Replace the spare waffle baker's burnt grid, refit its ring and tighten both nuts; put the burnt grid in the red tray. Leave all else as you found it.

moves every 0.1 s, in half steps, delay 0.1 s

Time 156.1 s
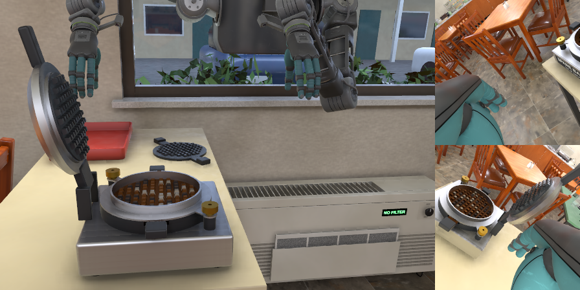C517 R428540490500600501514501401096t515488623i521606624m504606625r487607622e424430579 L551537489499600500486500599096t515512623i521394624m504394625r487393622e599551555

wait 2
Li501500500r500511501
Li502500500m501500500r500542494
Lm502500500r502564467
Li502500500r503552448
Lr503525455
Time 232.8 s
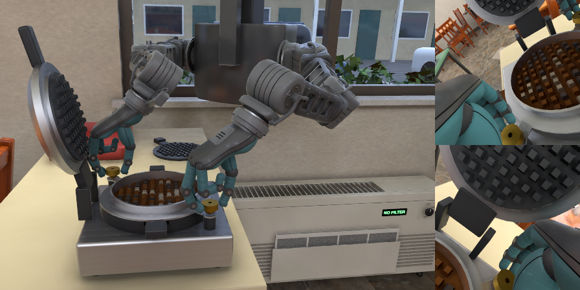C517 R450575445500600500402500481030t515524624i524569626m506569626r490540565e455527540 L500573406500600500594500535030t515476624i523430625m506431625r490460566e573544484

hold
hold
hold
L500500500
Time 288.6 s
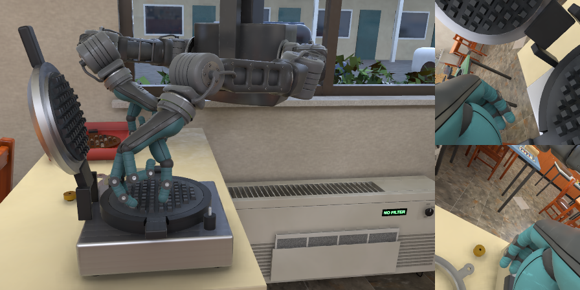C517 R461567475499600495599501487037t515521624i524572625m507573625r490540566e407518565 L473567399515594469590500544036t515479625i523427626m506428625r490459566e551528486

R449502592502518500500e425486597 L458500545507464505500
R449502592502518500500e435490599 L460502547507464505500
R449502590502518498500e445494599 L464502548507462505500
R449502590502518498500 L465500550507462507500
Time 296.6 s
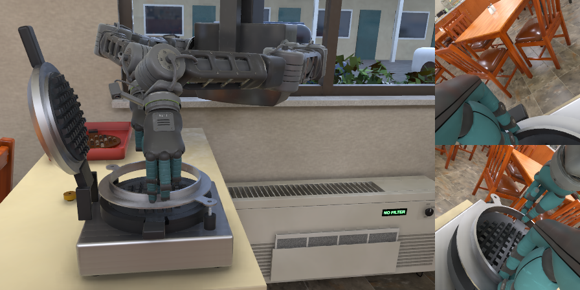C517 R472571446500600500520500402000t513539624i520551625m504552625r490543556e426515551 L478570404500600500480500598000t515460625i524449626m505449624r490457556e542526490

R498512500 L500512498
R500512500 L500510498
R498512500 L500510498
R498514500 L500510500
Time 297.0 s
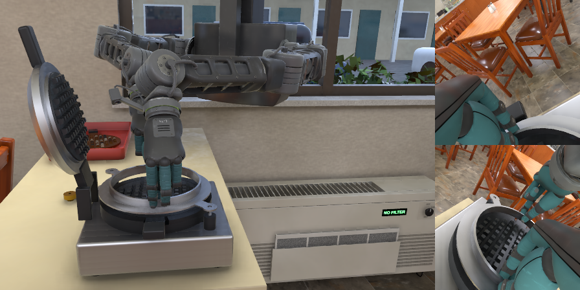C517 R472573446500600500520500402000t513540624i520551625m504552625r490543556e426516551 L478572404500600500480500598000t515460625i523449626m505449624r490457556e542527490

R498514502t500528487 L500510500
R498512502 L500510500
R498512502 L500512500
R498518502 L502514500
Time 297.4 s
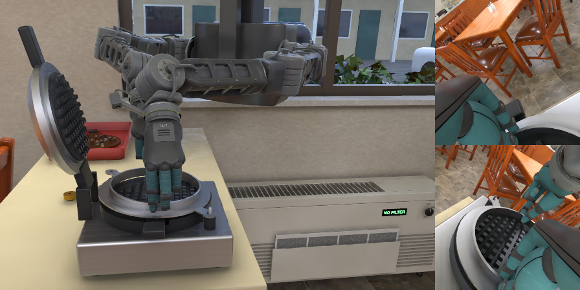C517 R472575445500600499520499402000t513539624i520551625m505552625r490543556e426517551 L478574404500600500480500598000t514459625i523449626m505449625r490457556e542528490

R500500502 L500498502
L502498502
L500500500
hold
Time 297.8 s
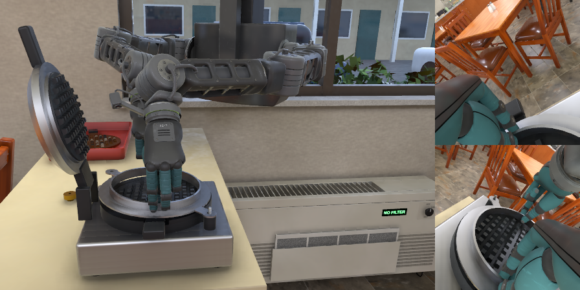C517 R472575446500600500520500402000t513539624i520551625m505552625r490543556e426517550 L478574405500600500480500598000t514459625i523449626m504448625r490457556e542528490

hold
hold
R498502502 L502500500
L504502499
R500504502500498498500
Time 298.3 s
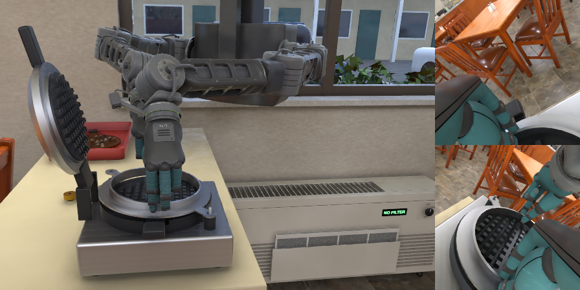C517 R472575446500600500520500402000t513539624i520551625m505552625r490543556e426517550 L478574404499600500480500598000t514459625i523449626m504448625r490457556e542528490

L504504499500500498500
R499504504502500500500 L504504501t506465481m501509495
R499506506 L502504502
Rt499527487 L502504502
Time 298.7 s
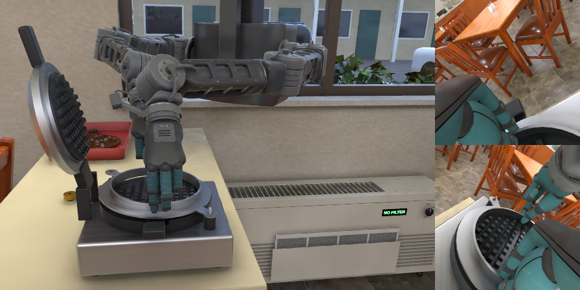C517 R472574446500600500521500402000t513540624i520551625m504552625r490543556e426517551 L478574404500600500480500598000t514459625i523449626m506448625r490457556e543528489

R497506505 L500506502
R495506505 L500506502t506466482i495519491m499508496
R495506503
R495506503 L498504500
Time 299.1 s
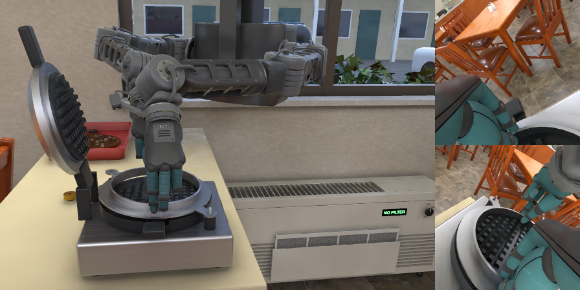C517 R472574446500600500521500402000t512540624i520551625m504552625r490543556e425517551 L478574405500600500480500598000t515459625i524449626m507448625r490457556e543528489

R495506503 L498506500
R496506501 L498506500
L498504498
R498508502 L500504498
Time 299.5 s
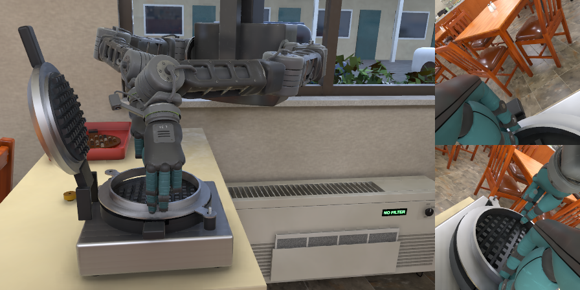C517 R471574446500600500521500402000t512540623i520551625m504552625r490543556e426517551 L478574404500600500479500598000t515459625i525449626m507448625r490457556e542528490

R500508502
L502506500
R499506504 Li493520491
R499506506 L502506502
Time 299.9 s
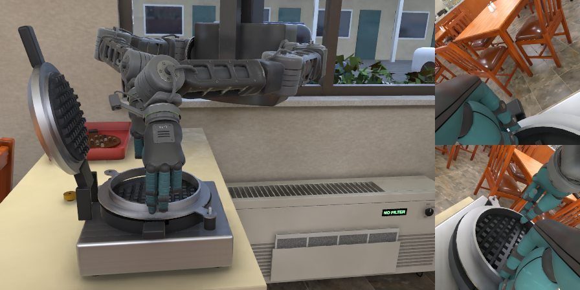C517 R471574445500600500521500402000t512540623i520551625m504552625r490543556e426517550 L478574404500600500480500598000t515459625i525449626m507448625r490457556e542528490

hold
hold
hold
R499498504 L502490502
R499490504 L502476502
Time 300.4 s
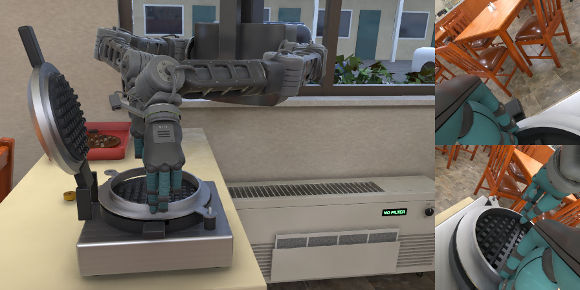C517 R471574445500600500521500402000t512540623i520551625m504552625r490543556e426517551 L478574404500600500480500598000t515459625i523449626m507448625r490457556e542528490

R499488504t499526488i499482492 L500476500
hold
hold
Ri496484492
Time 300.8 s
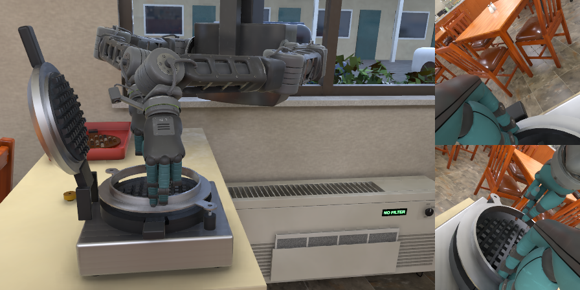C517 R471573446500600500521500402000t512540624i523551626m505552625r490543556e425517551 L478571405500600501480499598000t515459625i523449626m507448625r490457556e542527490

hold
R502498500500500500500t500527487m500487493 L503498496500502500500t507465481i495519491
R504500501500502500500t501528486i492486493
R506504501m499489494 L503502495500502500500
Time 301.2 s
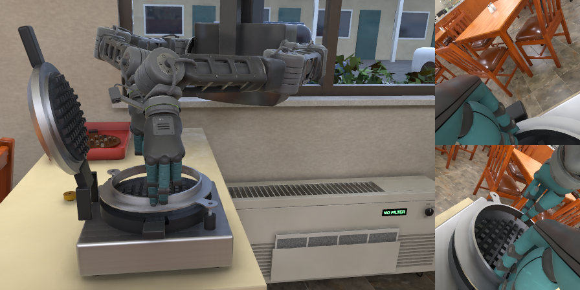C517 R471573446500600500520500402000t512539624i528550625m507551625r490543556e426516551 L478571405501600501480499598000t515460625i524449626m507449625r490457556e542527490

R504508501t502528487m497492496 L501506496
R500510502i491485493m498490495 L499508496
R500512502t503528487m500488494 L500512498
R502512502t503528487i491484492m499489494 L500510498
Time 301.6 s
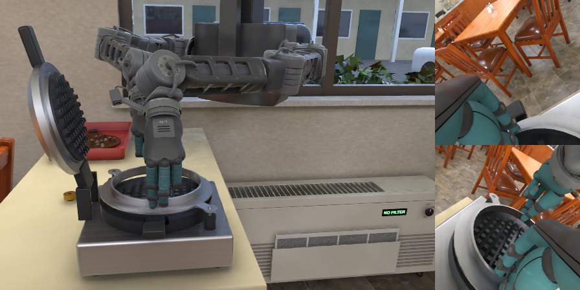C517 R472574446500600500519500402000t512539624i528551625m507551625r490543556e426517550 L478573405501600501481499598000t515460625i525449626m507448625r490457556e542528490

R502512502 L500510498
R502514502t504528487i491483491m501487493 L500510498
R502518502i492482491m498489494 L500514498
R500498502 L500498500
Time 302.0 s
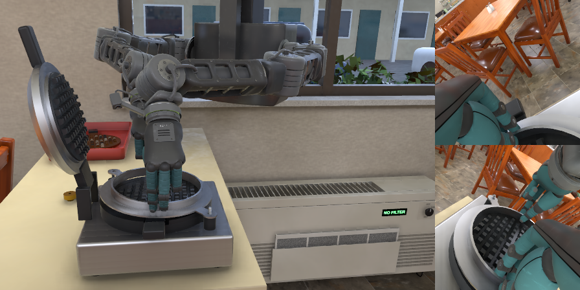C517 R472575446500600500519500402000t512539624i526550625m506551625r490543556e426517550 L478574404500600500481500598000t515460625i525450626m507449625r490457556e542528490

R498498502t507528487m502486492
hold
L500500498
Rm500487493
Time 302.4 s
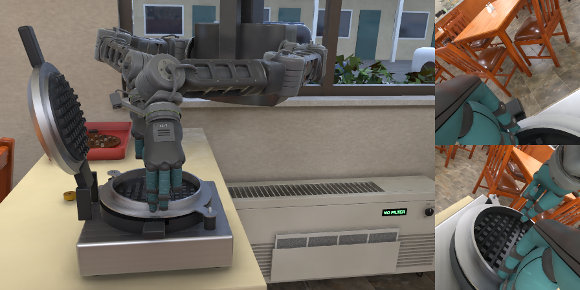C517 R472575446500600500519500402000t511540624i522550625m506552625r490543556e426518550 L478574405501600501481499598000t515459625i525449626m507448625r490457556e542528490

hold
R504500501 L503500496
R506502499t507528487m503485491 L503502495500500502500
R508504502 L505504495
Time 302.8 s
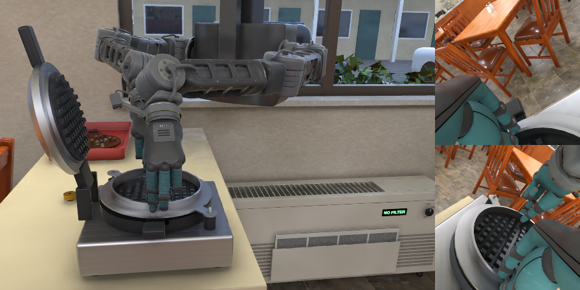C517 R472575446500600500520500402000t511540623i522550625m501552625r490543556e426518550 L478574405501600501481499598000t515460625i525449626m507448625r490457556e542528490

R507506504 L504504499
R507506505 L504504501
Rt507527487m501486492 L504504503t507464481i493520490
R507504507 L502504502
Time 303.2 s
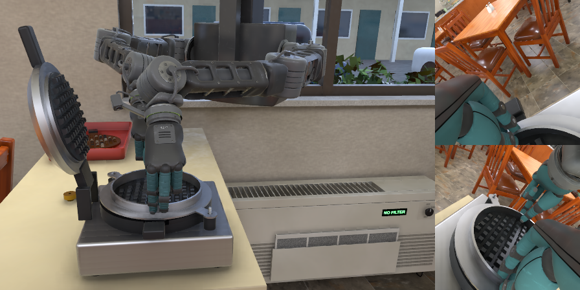C517 R472575446500600500519500402000t511540624i522550625m504552625r490543556e426518550 L478575405500600500481499598000t515459625i525449626m507448625r490457556e544529489

R505504507 L500506502
R503506505 L498506502
L498506500
R504504503 L496506499
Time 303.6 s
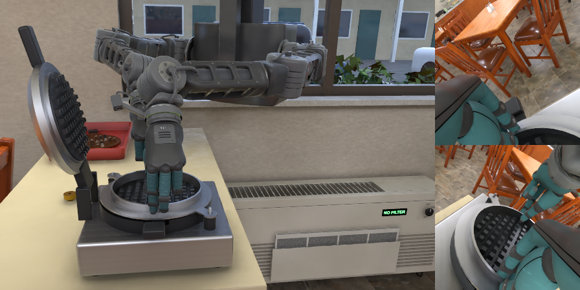C517 R472576446500600500519500402000t512540623i522550625m504552625r490543556e425518551 L478575405500600500481500598000t515459625i525449626m507448625r490457556e544529489

R502504502 L496506497
R502504500 L499506496
R504504499t508527487i496481490 L501504496
R504504499 L501504494
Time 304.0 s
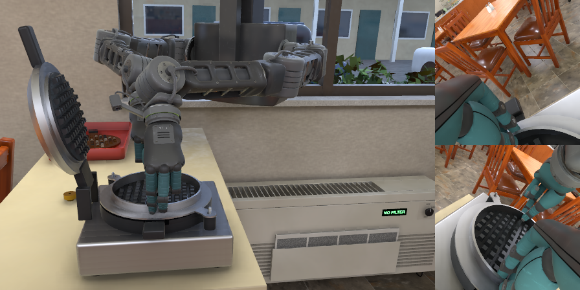C517 R471577446500600500520500402000t512540623i522550625m504552625r490543556e425519550 L478575404500600501481499598000t515460625i524450626m507449625r490457556e542529490

R506504499 L503504495
Lt509464481m499507497
R507504504 L502504498
hold
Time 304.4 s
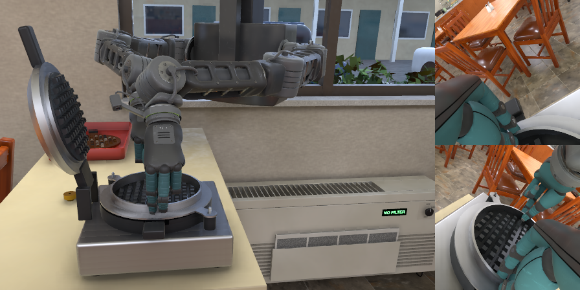C517 R472577446500600500519500402000t512539624i523549625m504551625r490543556e426519550 L478575404500600501481499598000t515460625i524450626m506449625r490457556e542529490

L502502498
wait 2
Rt505516494i498490495m501492496 Lt505479492i496511496m500504498
Rt500502500i500499500m500499500 Lt500498500i500501500m500501500
R507502504t500498500i500502500m500502500 L502500498t500502500i500498500m500498500
R507500504t500496500i499504500m499504500 L502500500t500503499i501496500m500496500
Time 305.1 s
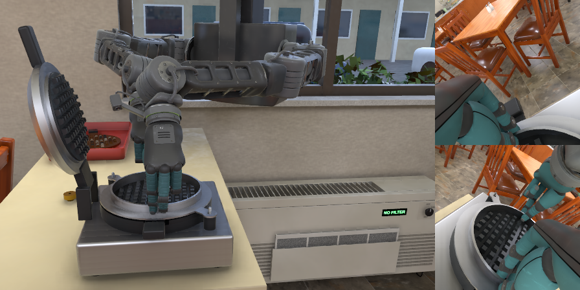C517 R471577446500600500519500402000t512538624i523550625m505552625r490543556e426519550 L478575404500600501481499598000t515462626i524449626m507449625r490457556e543529489

R505496503t501492499i501512500m499511500r500499502 L502496500t501507499i501487501m500490500r500501502
R504490501t502479500i500527500m500525500r500499505 L500488500t500519498i501477500m500480500r500501505
R502478500t502483500i501530498m501525499r500499505 L500478500t500521498i500479499m500480500r500501506
R498470500500498500500t502489500i500518499m502514500r500499506 L499472504500502500500t500513500i499487499r500501506
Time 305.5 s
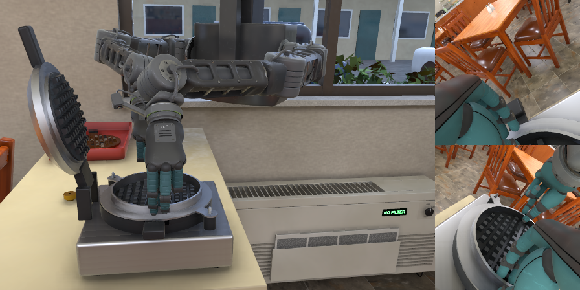C517 R472576446500600500520500402018t513529624i523561625m504563625r490542558e426518550 L479574404500600501481499598016t515470625i525438627m507439625r490458558e543528489

R482468507500492500500i500503500m502502500r500499505 L503474525500504500500r500501505
R465470513500488500500i500496502r500499504 L509480549500508500500t500499501i499499500r500501504
R442478523500484500500 L516488575500510500500
R425490530500482498500r500500501e445504538 L518496593500508500500e592508478
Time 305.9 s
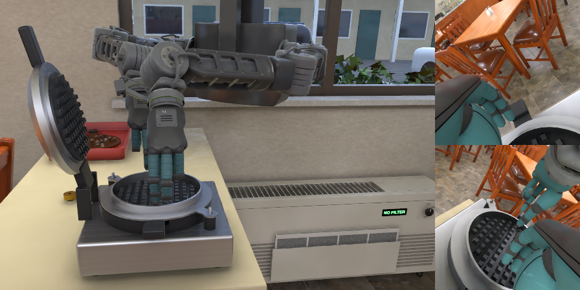C517 R467568448500600500526500403043t515518624i523577625m506576625r490540565e420517554 L480568411500600500485500599043t515482624i524425625m507425625r490460565e556528485

R409500535502482498500t500500501r500500501 L519504606500508500500e587510485
R407502538502482500500 L520506612500508500500e573510490
R407506538500484500500 L522506613502508498500e564506495
R407506538500484500500e452524547 L522506613502508498500
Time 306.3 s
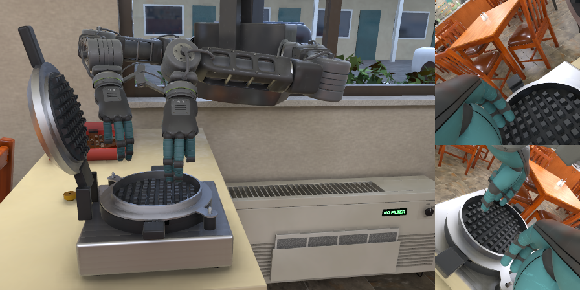C517 R449568455500600500538500408042t515518625i523576626m506575625r490540566e408520564 L484568433499600499491501600042t515482625i524425625m507425625r490460566e572529482

R405506538502484500500e459520543 L522506613502508498500e543510498
R405500536500482500500e465512540 L520502612502508500500e536514501
R405514536500482500500e471520535 L520510612502508498500e528518502
R409518535500484500500 L520506614502508498500e518510502
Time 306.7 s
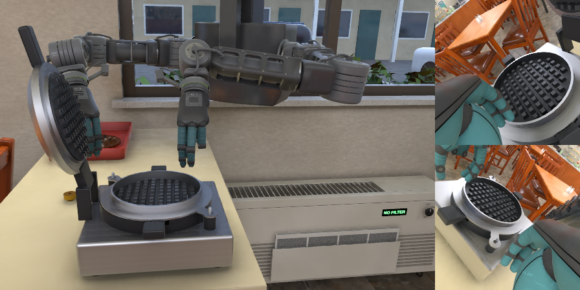C517 R431569462501600500548500412042t515518625i523576626m506575625r490540566e402523571 L488569454500600499496501600042t515482625i524425625m507425625r490460566e579531482

R434544525502488500500 L518528595502508500500e514514503
R471576513502492500500 L511558567500508500500
R495592503500494500500 L509580538
R502590498 L505592517502502498500
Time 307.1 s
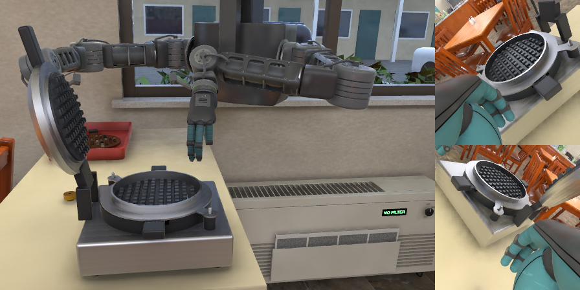C517 R417578468501600501556500417042t515518625i523576626m506575625r490540566e398529575 L492575473499600499502501600042t515482625i524425625m507425625r490460566e583534483

R500572498500498502500 L499584504
R500554498 L498566500500502500500e499522504
R500534500500498500500 L498540498
L500516498
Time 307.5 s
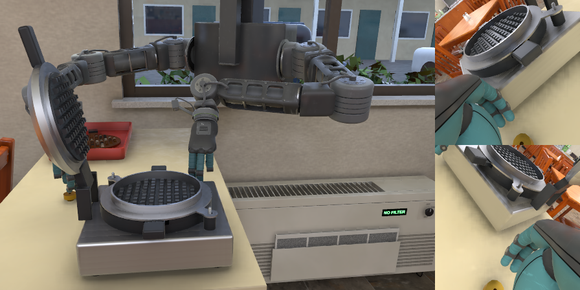C517 R418594468500600501558500418042t515518625i523576626m506575625r490540566e400537574 L492592476500600500503500600042t515482625i524425625m507425625r490460566e584542484

hold
L500500500
R500500500
hold
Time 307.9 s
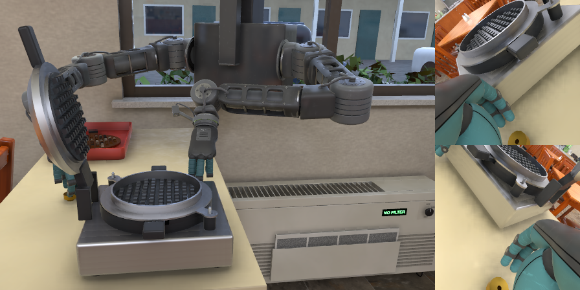C517 R418596468501600501558500419042t515518625i523576626m506575625r490540566e400538574 L492594475500600499503501600042t515482625i524425625m507425625r490460566e584542484

hold
R502500502
hold
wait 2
R496508499t500506500i500494500m500496501e500494498 L500508502t500494500i500505500m500505500
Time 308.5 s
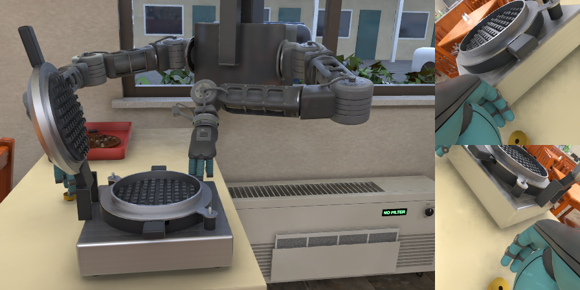C517 R418596468501600501558500419042t515518625i523576626m506575625r490540566e400538575 L492594475500600499503501600042t515482625i524425625m507425625r490460566e584542484

R494516501498500502500 L499516504502500500500
R496518501t500506500i500494500m500495500 L499518504i500505500m500505500
R498516500t500505500i500494500m500494500 L500516502t500495500i500505500m500505500
R500512498t500505500i500494500m500494500 L500514500t500496500i500505500m500505500
